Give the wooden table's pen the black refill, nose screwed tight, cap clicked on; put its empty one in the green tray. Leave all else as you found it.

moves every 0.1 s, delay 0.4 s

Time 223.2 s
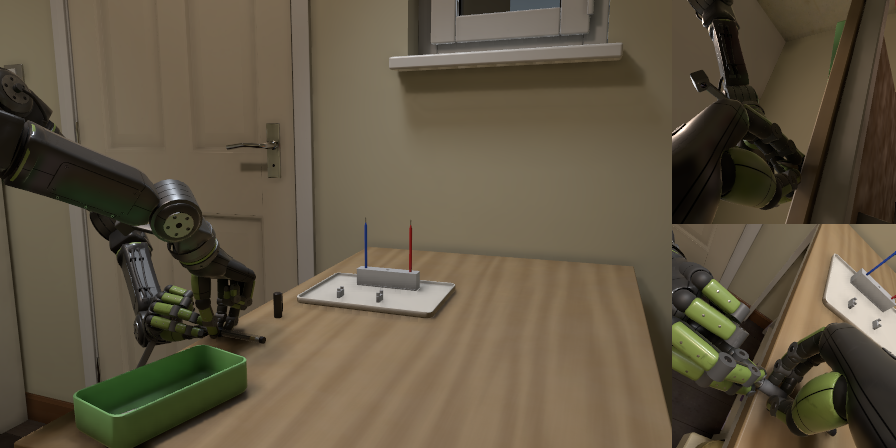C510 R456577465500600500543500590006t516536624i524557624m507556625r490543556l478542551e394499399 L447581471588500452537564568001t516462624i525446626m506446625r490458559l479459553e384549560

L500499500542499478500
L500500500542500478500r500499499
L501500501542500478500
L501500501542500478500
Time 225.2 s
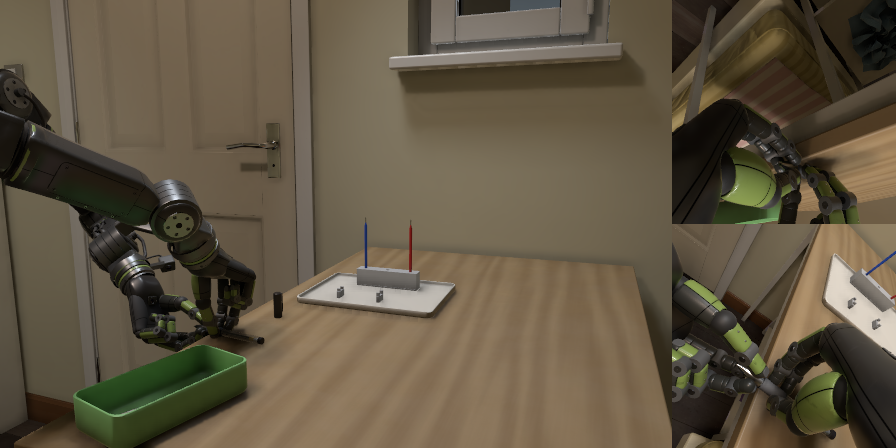C510 R456577465501600500543499590006t516536624i524558624m507556625r490543556l478542551e394499399 L447580470587500451507401513001t516462624i524446626m506446625r490457558l478459552e377552561

L499499500540498479500
L499499499540499478500
L499499499537499480500
L499499500523499487500
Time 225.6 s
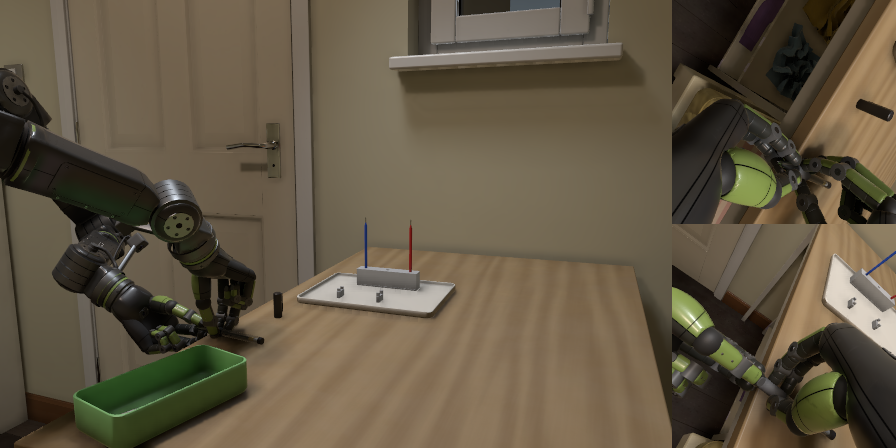C510 R456577465500600501543499590006t516536624i524558624m507556625r490543556l478542551e394499399 L447581470587500451475414455001t516462624i524446626m506447624r490457558l478459552e380557549

hold
hold
hold
Lt500495498i499504498m500501499
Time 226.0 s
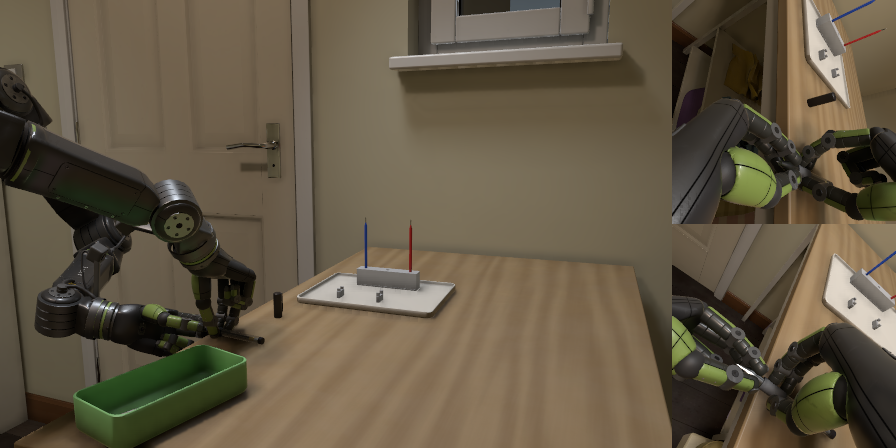C510 R456577465500600501543499590006t516536624i524558624m507556625r490543556l478542551e394499399 L447581470588500452455466417001t516462624i524446626m506447625r490457558l478459552e383558540

Lt499499499i500499499m500497500r500502503l500500502
Lt499505500i500494500m500493501r500501503l500501503
Lt499507501i501492500m500492501r500502507l501502506
Li499493500m500493500
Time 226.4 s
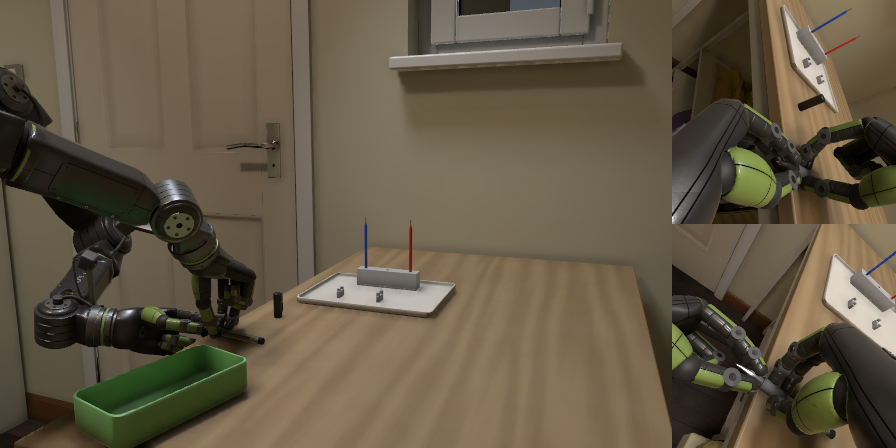C510 R456577465500600501543499590006t516536624i524558624m507556625r490543556l478542551e394499399 L447581470588500452454473415001t516462624i524446626m506447625r490457558l478459552e383558539

Lm500497500r500501505l500500504
Lt500501500i499499500r500500502l500500502
hold
hold
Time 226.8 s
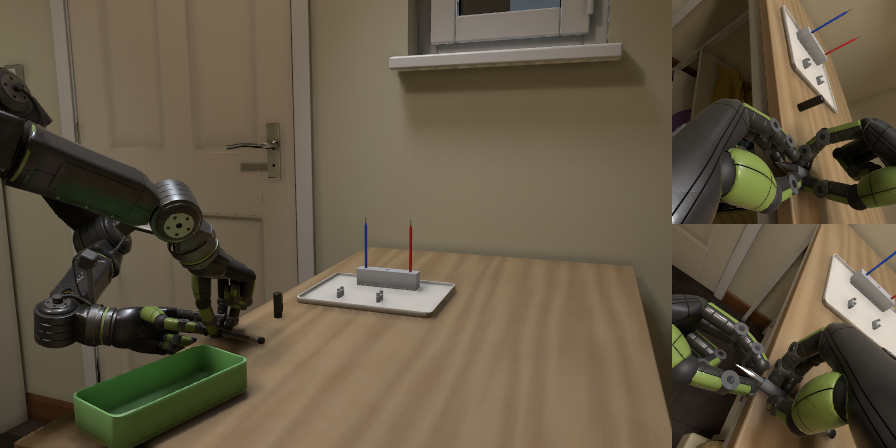C510 R456577465500600501543499590006t516536624i524558624m507556625r490543556l478542551e394499399 L447580470588499452454473415012t515467624i525440625m506439625r490459563l479461557e383558539

hold
L499500502482501510500t500502500i500498500m500498500
L498501504463502521500
L499500504456502524500
L499500502456501524500
L500499501456501524500
